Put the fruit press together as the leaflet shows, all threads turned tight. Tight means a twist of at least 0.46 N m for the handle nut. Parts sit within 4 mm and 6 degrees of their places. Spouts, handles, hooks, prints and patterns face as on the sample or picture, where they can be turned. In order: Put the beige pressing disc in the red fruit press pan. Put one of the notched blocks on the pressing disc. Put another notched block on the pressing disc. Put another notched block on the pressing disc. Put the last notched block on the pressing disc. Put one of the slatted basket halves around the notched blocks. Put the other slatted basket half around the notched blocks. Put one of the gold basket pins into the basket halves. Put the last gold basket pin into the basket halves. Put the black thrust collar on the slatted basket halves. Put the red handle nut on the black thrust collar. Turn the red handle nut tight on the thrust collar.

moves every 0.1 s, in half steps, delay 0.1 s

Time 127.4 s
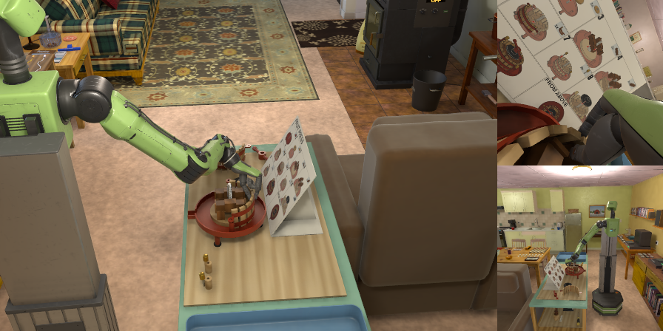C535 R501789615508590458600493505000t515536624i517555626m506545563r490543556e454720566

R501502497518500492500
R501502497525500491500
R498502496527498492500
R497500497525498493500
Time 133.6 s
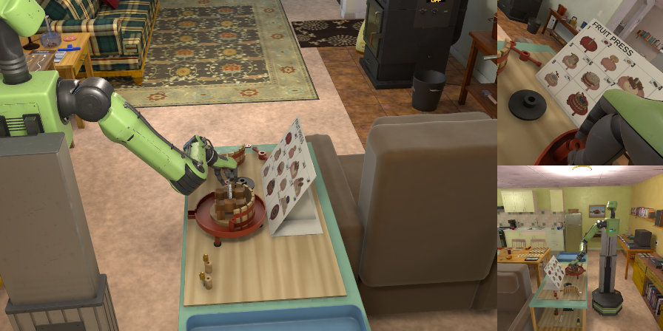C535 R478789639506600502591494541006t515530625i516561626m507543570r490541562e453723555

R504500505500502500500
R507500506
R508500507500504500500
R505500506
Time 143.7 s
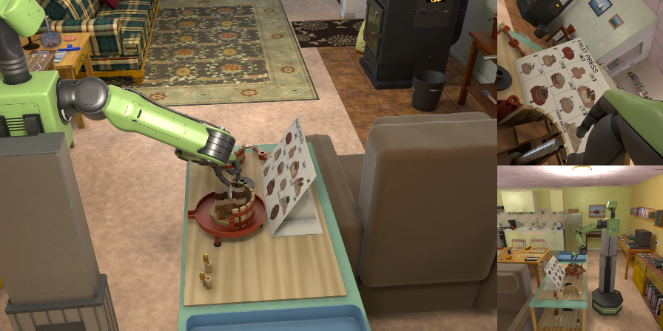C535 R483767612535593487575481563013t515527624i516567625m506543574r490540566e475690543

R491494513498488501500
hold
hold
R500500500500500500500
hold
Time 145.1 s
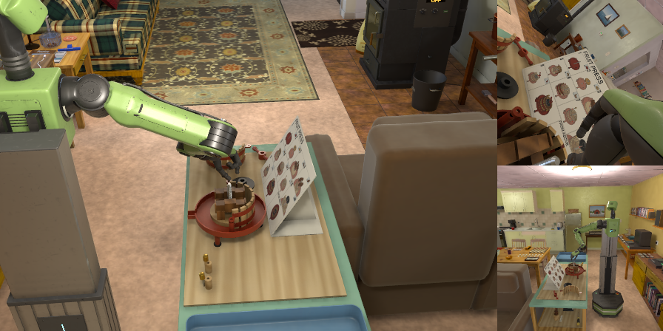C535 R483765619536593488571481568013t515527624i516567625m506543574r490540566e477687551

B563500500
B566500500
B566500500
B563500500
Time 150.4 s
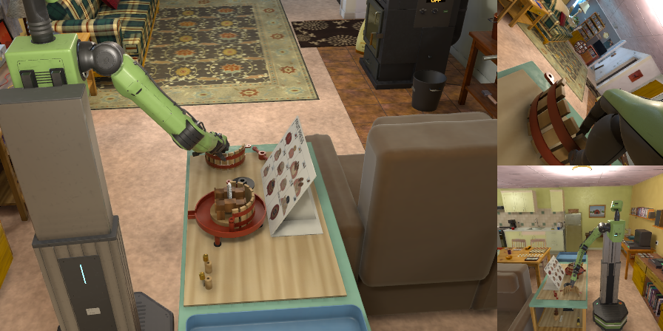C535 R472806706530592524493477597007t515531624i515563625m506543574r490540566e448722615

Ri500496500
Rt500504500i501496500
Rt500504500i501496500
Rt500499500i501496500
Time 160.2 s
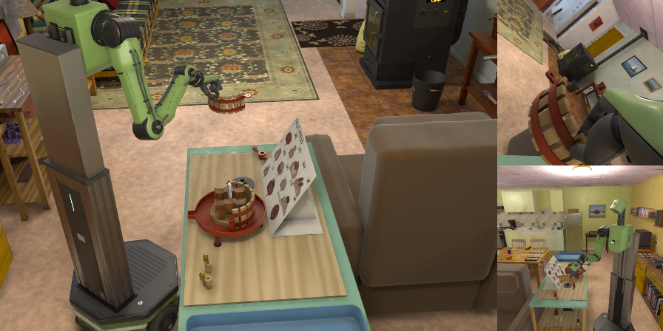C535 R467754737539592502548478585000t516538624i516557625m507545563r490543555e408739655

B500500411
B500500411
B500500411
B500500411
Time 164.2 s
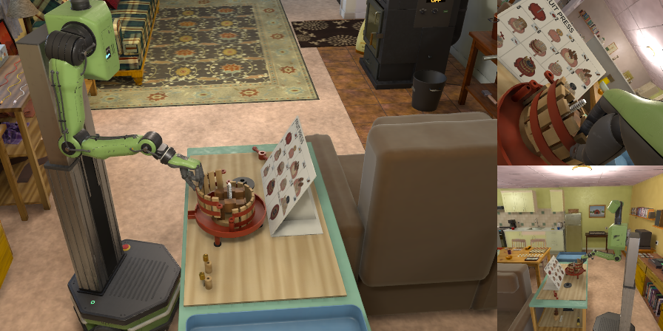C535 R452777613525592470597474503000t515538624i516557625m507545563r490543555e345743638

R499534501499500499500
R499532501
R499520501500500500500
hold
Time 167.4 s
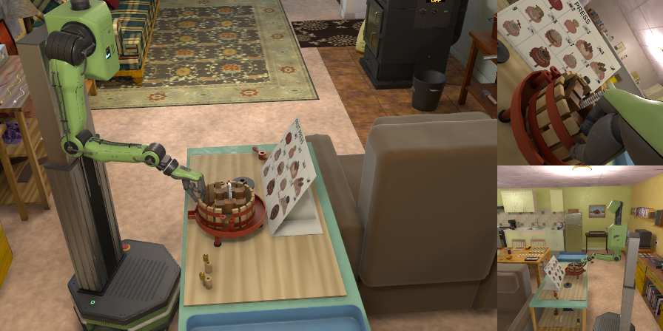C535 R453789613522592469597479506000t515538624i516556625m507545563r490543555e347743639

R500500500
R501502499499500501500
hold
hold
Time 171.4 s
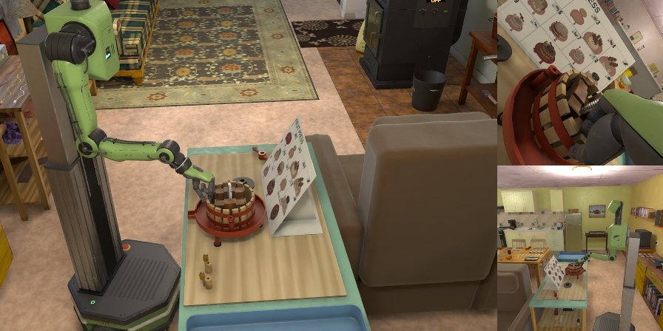C535 R460790613510595471599492507000t516537624i517556624m507545563r490543555e360743638

Rt500498500i499502500
Rt500497500i499503500
Rt500496500i499503500
Ri500503500
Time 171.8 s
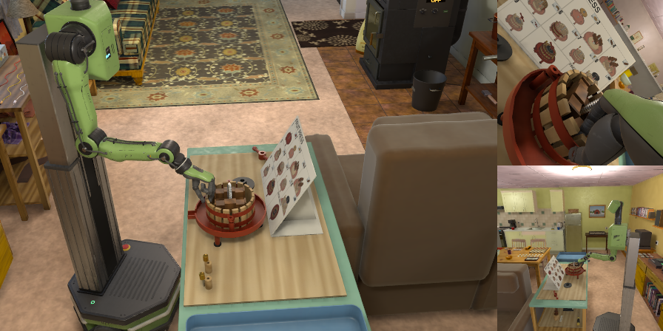C535 R460790613510595471599492507003t516534624i516559625m507545563r490543555e360743638

Rt500497500m500500502r500499502
Ri500502500m500497504r500499505
Rm500499507r500499505
Rt499499500m500500504r500499505
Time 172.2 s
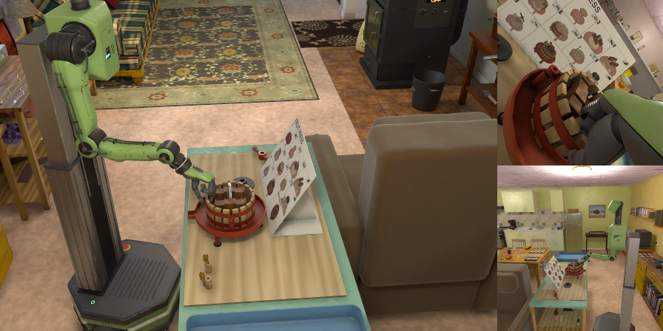C535 R460790613510595471599492507007t516530624i516562625m507544565r490543558e360743638

Ri499501500m500500503r500499505
Ri499501501m500500502r500499504
R500496500r500499503
R500476500m500500502
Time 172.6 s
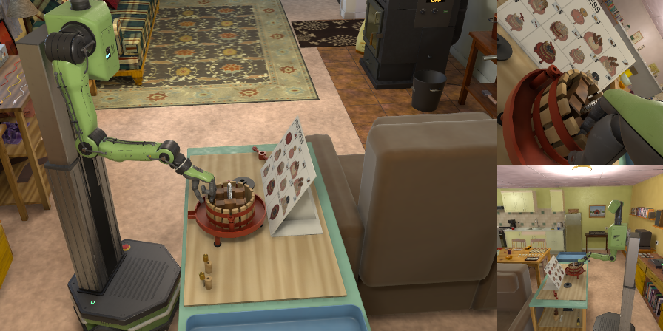C535 R460790613510595471599492507008t515530624i515564625m507543570r490541564e360743638

R500456497t500496501i500504500m499500502
R505446487500504500500t500493500i500507499m499500502
R511448474500508500500m500500502
R518464443500514503500m500501502
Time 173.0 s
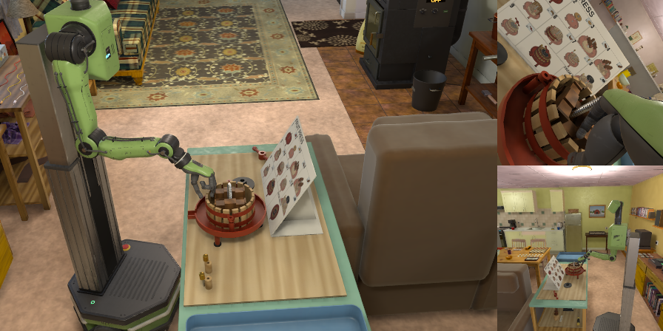C535 R460782612510595471599492506014t515526625i515568625m506543572r490541566e360743637

R520486413500522503500i500501500
R518506396500526503500
R512520393501526501500
R507528396500526500500
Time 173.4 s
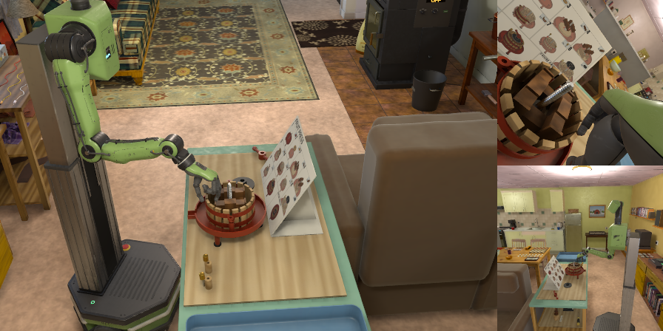C535 R464779594503595470599493490019t515523624i515571625m506544574r490541566e368740622

R501532398500526500500
R497532397500524500500
R492534395499524499500
R488534396499522496500
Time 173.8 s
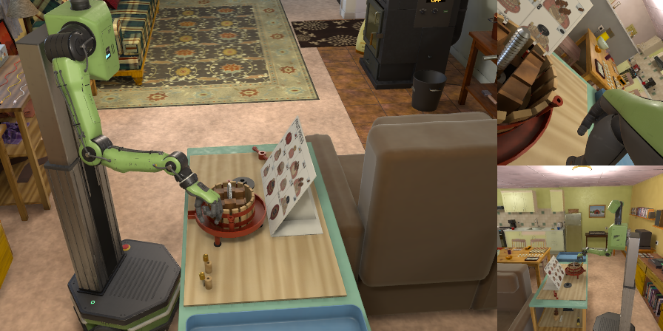C535 R464785575498596471596494474019t515523624i515571625m506544574r490541566e371737614

R485532399500522494500
R482532399499522493500
R481530400499520493500
R483532420499516493500
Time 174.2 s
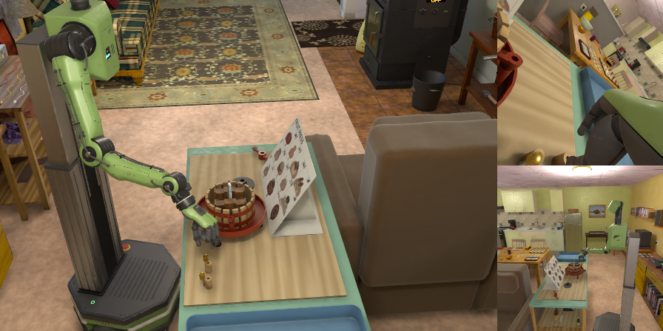C535 R461793551497596471590490457019t515523624i515571625m506544574r490541566e376730603

R488528446500510494500
R493518471
hold
R499498499
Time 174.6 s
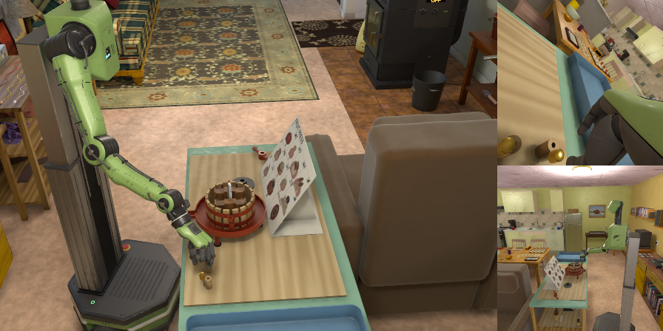C535 R459798541498596471586487451019t515523624i515571625m506544574r490541566e379728600

hold
R500500500500500500500
R500500500
R500506500
R500520500500498500500
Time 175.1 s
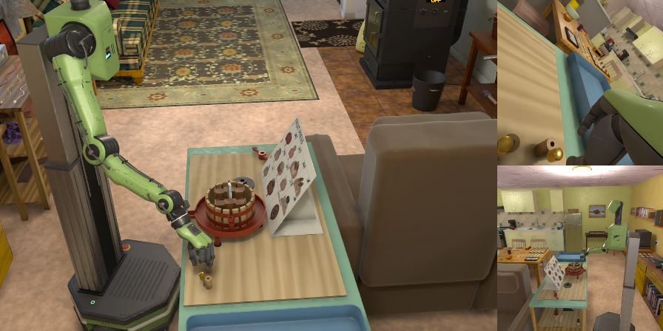C535 R459798541498596471586487451019t515523624i515571625m506544574r490541566e379728600

R503530500499496499500
R503536500
R500534500500498500500
R500528500500498500500
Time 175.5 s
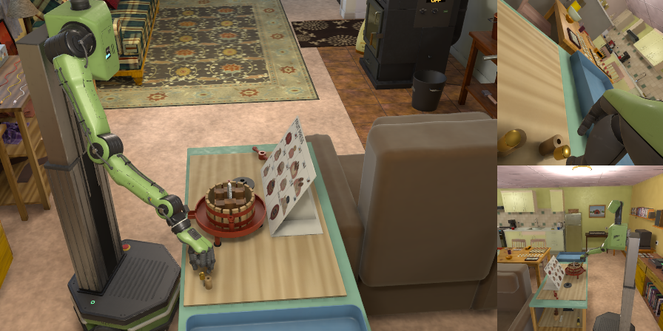C535 R459805541499596471587486453019t515523624i515571625m506544574r490541566e385726601

R500522500500498500500
R500516500
R499510501
hold
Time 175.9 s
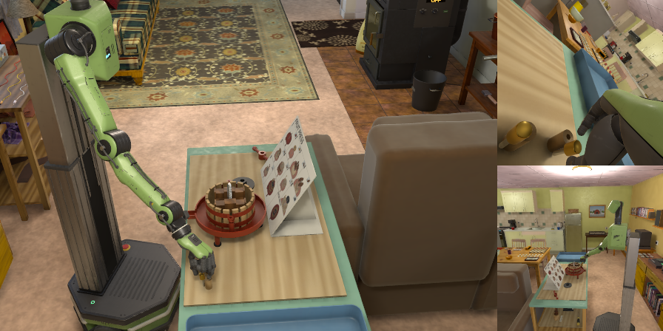C535 R459809541500596471588486454019t515523624i515571625m506544574r490541566e390723601

hold
R500500500t500503500i500497500
R500500500t500504500
Rt500504500i500496500
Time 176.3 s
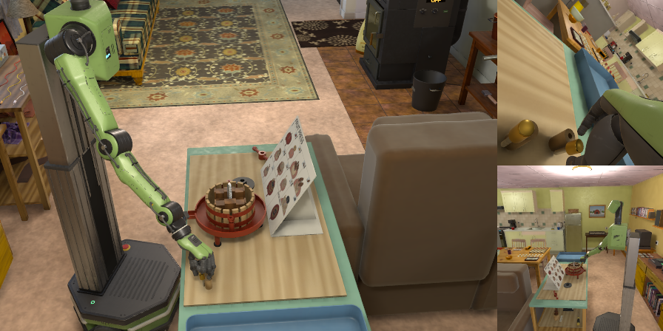C535 R459809541499596471588487454019t515523624i515571625m506544574r490541566e391723601

Rt500503500i500496500
Rt500503500
Rt500503500i500496500
Rt500503500i500496500
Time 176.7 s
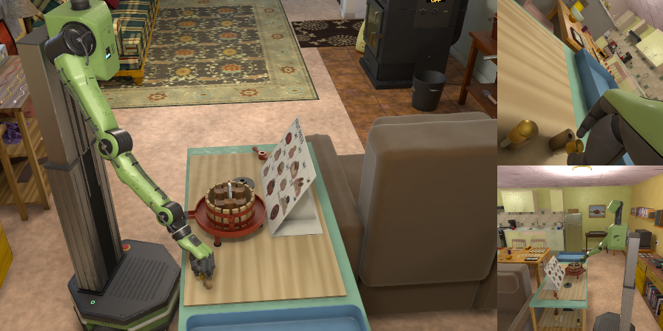C535 R459809541499596471588487454012t515528624i516566625m506544574r490541566e391723601

Rt500503500i500496500
Rt500503500i500496500
Rt500503500i500496500
Rt500499500i500499500
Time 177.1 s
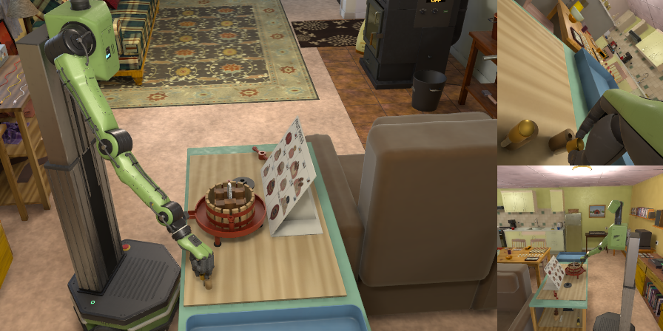C535 R459809541499596471588487454007t515531624i516562625m506544574r490541566e391723601

Rt501510497i502490497m500500499r500500499
Rt502521493i503480492m500500497r500500497
Rt503529488i505474487
Rt503527489m500500497r500500497
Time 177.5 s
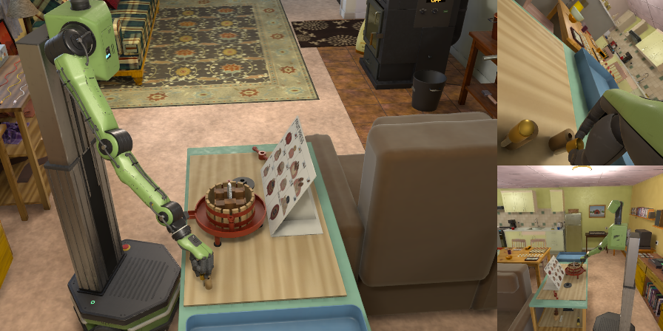C535 R459809541499596471588487454004t515533624i516560625m506544572r490541564e391723601

Rt503528489i505474488m500500497r500500497
Rt503528488m500500497
Rm500500497r500500497
hold
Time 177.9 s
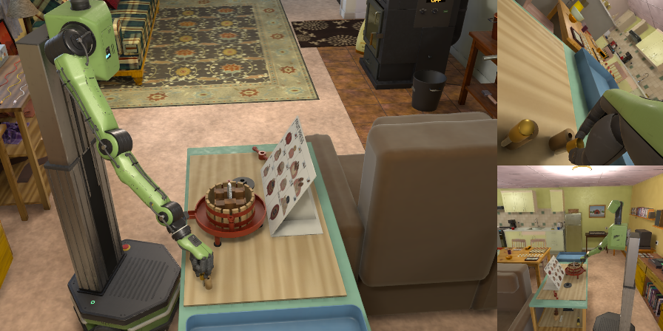C535 R459809541499596471588487454003t515533624i516559625m506544569r490541561e391723601

Rm500500497r500501497
R500492500
R500482500t503527489m500500497
R500470500500502500500m500500497r500501499
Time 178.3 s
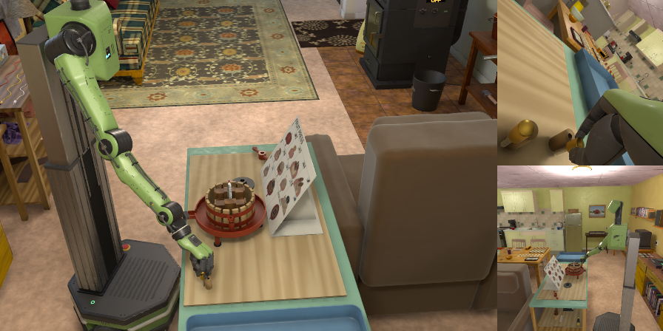C535 R459808541499596471588487454003t515534624i516560625m506544566r490542557e388724601

R501460501
R505448506500502500500
R511442517
R530446544500494503500
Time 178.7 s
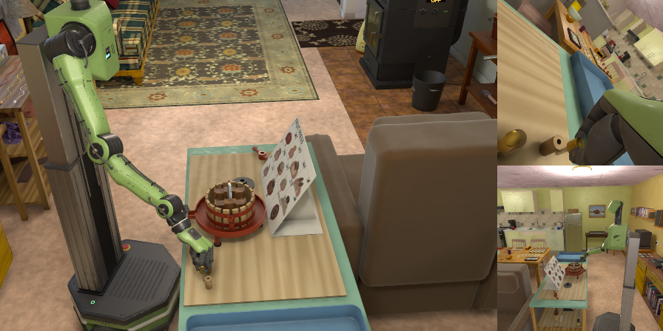C535 R460799542499596471587487452003t515534624i516560625m506544563r490542556e380728601

R544454571500484506500
R549452585500480506500
R546450588500480506500
R545446587501480504500
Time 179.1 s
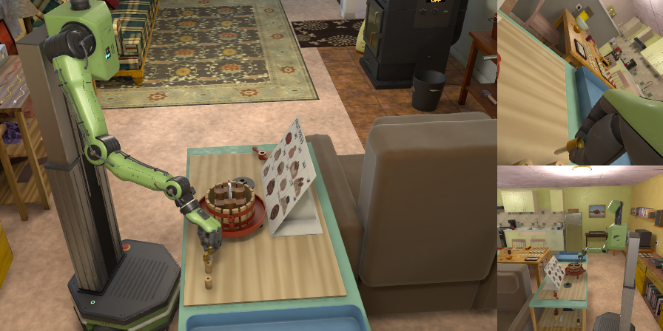C535 R468789556499595470592490462003t515534624i516560625m506544563r490542556e380731607

R544446585501482504500
R541446588501480504500
R539446589501480504500
R535448588501480501500
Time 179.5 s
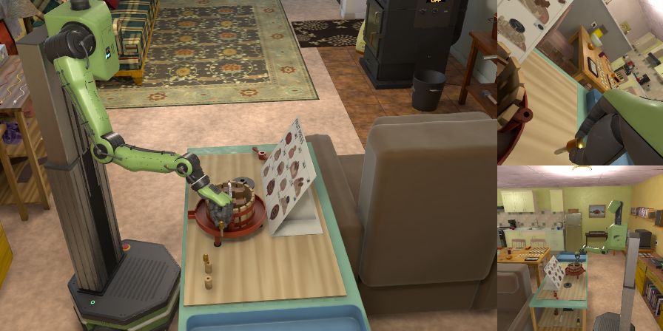C535 R476779571499596471596492473003t515534624i516560625m506544563r490542556e382733612

R528456580501480501500
R519486556501486501500
R510516529501492501500
R504522510
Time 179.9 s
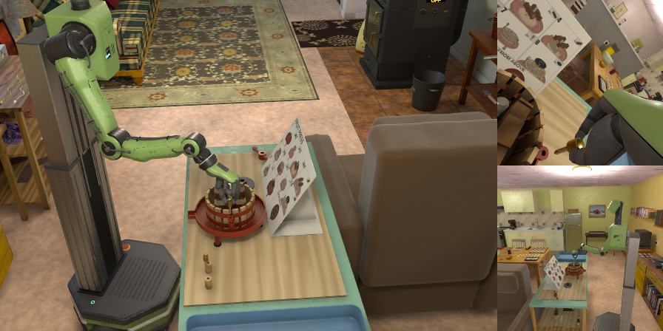C535 R482771587502596471599494486003t515534624i516560625m506544563r490542556e386734620

hold
hold
R499500501
Rt505527489m500501499r499501499
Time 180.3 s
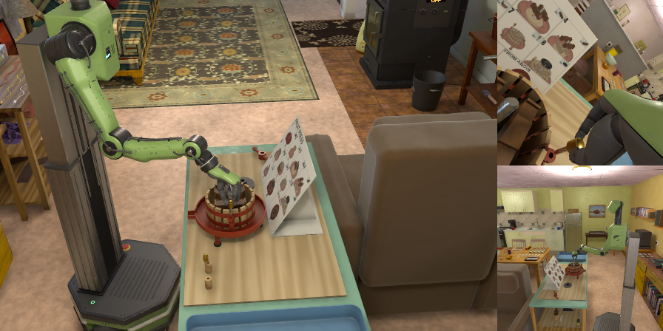C535 R482774588502596472599494488003t515534624i516560625m506544563r490542556e386734621

hold
hold
R500502500
hold
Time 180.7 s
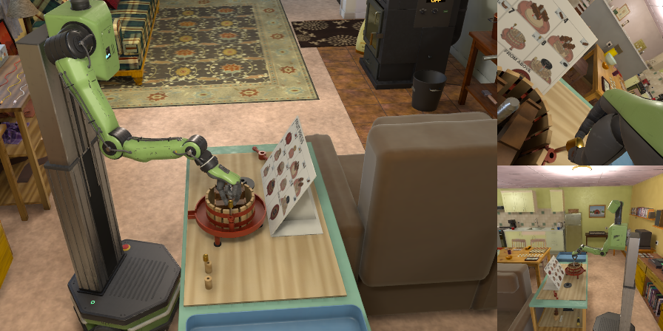C535 R482774588502596472599494487003t517534624i516560625m506545562r489543555e386734621

hold
Rt502527489
hold
R499500499
R496504496
R496504493500502500500
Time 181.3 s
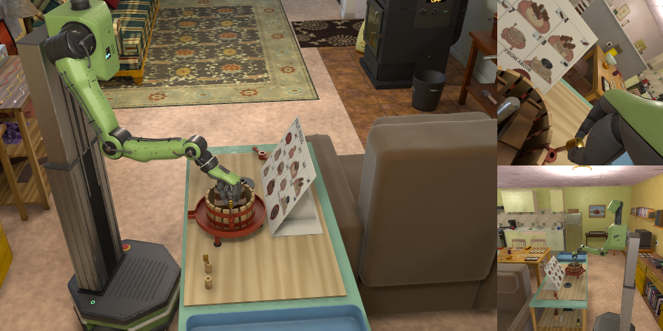C535 R482774588502596472599494487003t517534624i516560625m506545562r489543555e386734621

hold
R500500500
Rt501527488
hold
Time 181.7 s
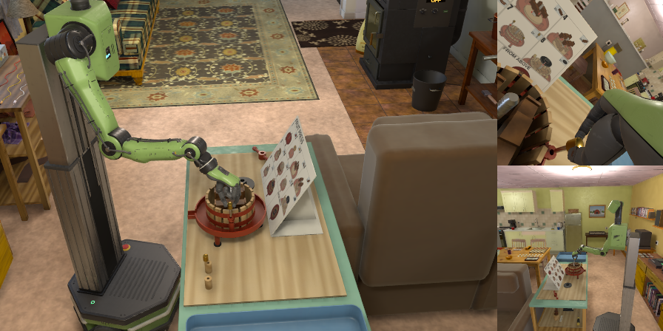C535 R481775587502596472599494487003t517534624i516560625m506545562r489543555e386734620

hold
R500506500
R500514500
R501514501500498500500
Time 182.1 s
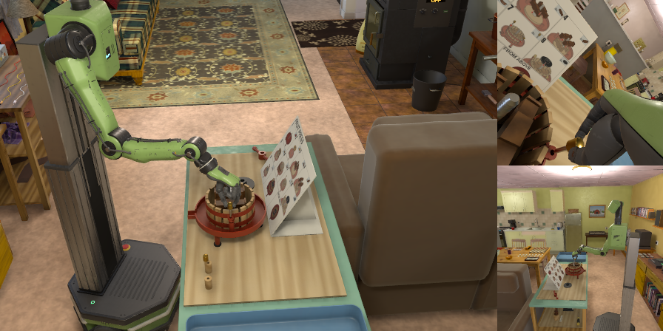C535 R481776587502596472599494487003t516534624i516560625m506545562r489543555e386734620

R501512501
R501510501
R501506501
R501504501
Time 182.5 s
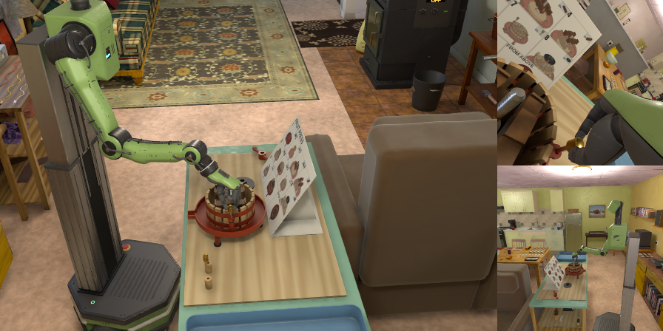C535 R482778587502596472599494487003t516534624i516560625m506545562r489543555e386734621

R501506501
R499508501
R499506501
hold
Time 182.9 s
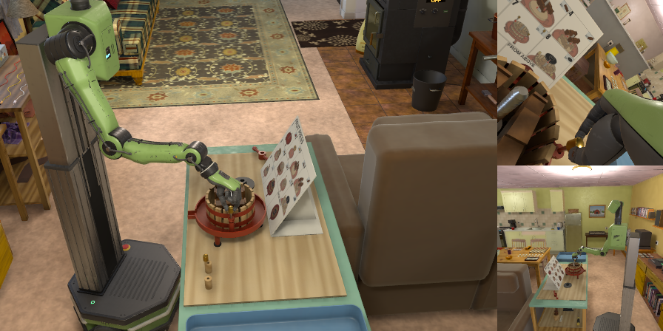C535 R482780587502596472599494488003t516534624i516560625m506545562r489543555e386734621

hold
hold
R501502501500498500500
R503506503
R501506501
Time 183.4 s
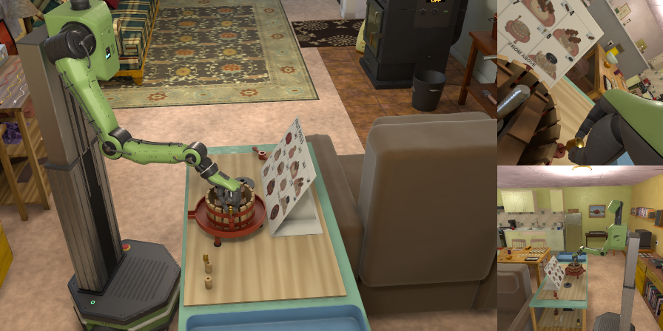C535 R482780587502596472599494488003t516534624i516560625m506545562r489543555e386734621

R501506501
R499508501
R499508501
R499510501
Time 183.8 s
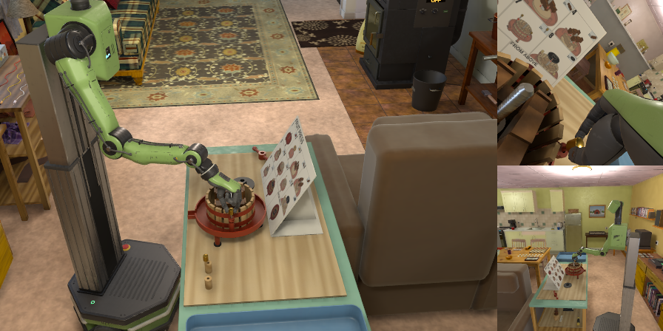C535 R482782588502596472599494488003t516534624i516560625m506545562r489543555e386734621

R500512503
R500514503500498500500
R499514501t501526488i505473487
R499510501
